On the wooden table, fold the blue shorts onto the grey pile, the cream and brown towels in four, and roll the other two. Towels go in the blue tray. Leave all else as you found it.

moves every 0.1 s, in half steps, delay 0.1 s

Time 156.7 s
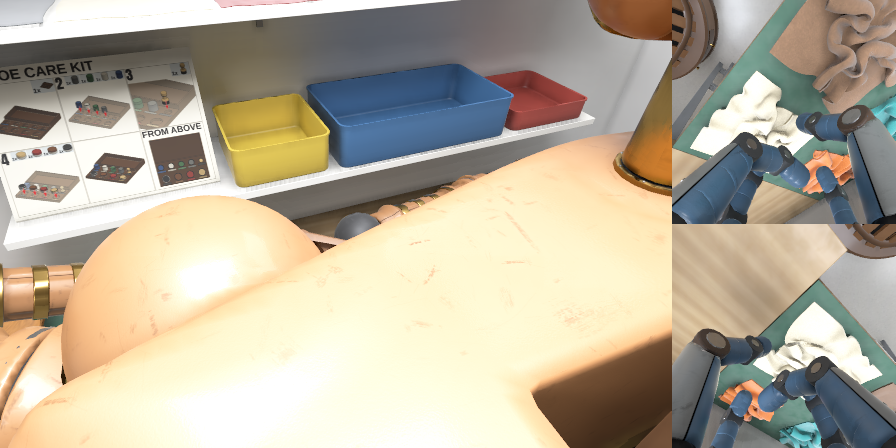C539 R506685397491597523406500465045t500468679i479500642m500533679r428500679e602625433 L441685373491597522406500465045t500532679i479500642m500468679r428500679e375572297

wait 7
R506500500
hold
hold
hold
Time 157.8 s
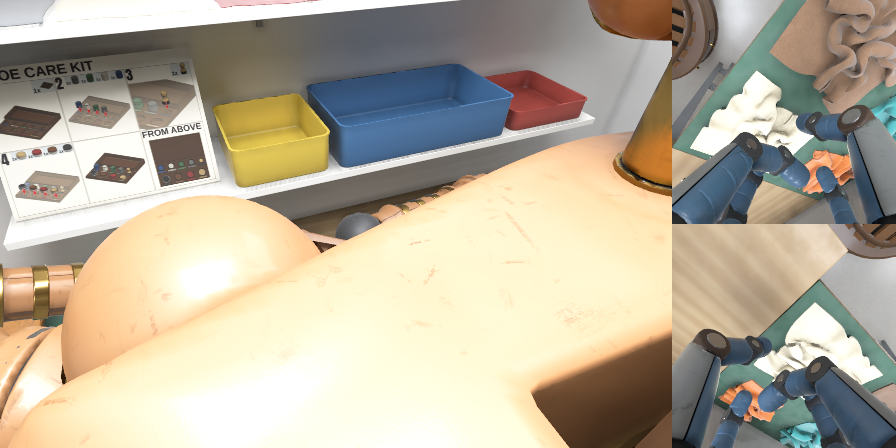C539 R506685397491597523406500465045t500468679i479500642m500533679r428500679e602625433 L441685373491597522406500465045t500532679i479500642m500468679r428500679e375572297

R494522491 L513522496
R486544483501500501500 L521546496501500501500
R482552481 L524552496
R482552481501500501500 L524550496503500500500
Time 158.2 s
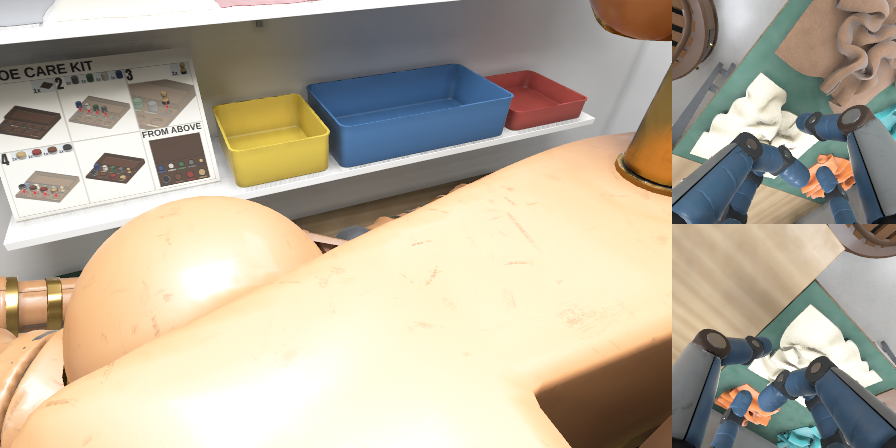C539 R504692395491597523406500465045t500468679i479500642m500533679r428500679e600628432 L444691372491597523406499465045t500532679i479500642m500468679r428500679e375578299

R483552480501500501500 L526552495
R485550481504500501500 L524552493501500501500
R485552481 L523550495503500503500
R483552483e479518487 L524550496
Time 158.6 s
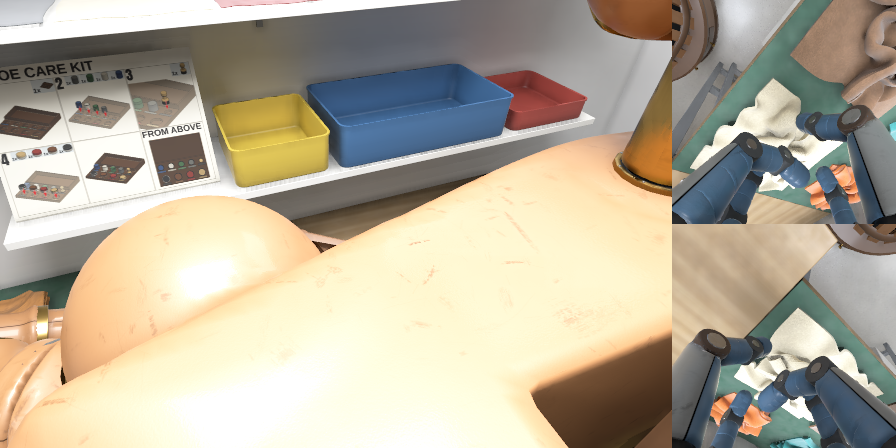C539 R500704391491596525406500465045t500468679i479500642m500533679r428500679e595634429 L448703372491597524406500465045t500532679i479500642m500468679r428500679e376591302

R482550481501500501500 L524552496
R485550481 L521550496503500500500
R493540490 L514540497
R500530494 L506528497
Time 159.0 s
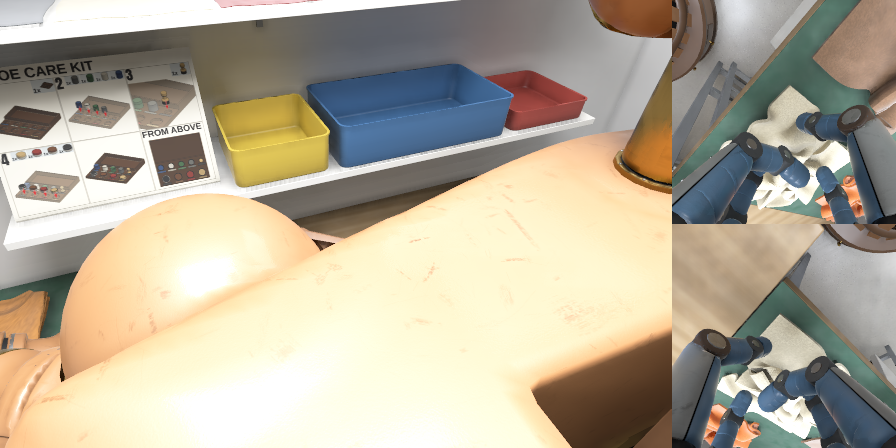C539 R496715388491596526406501465045t500468679i479500642m500533679r428500679e590639425 L453715371490596526406500465045t500532679i479500642m500468679r428500679e378604304

R501526499 L503526497
R503526500 L503526500
R503526500 L503526500
R501524499 L501524499
